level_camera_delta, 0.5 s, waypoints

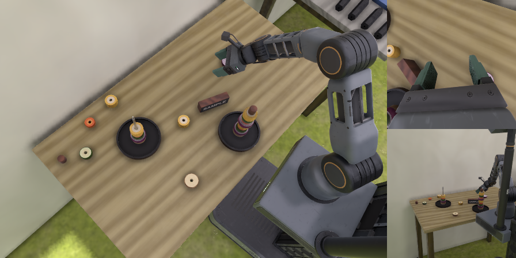R 171 906 622, -70 70 9, 15 2 99, 69. Base. Camera 1000, 8 93 36, 100 -8 0

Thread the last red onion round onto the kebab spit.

R567518565501517502500
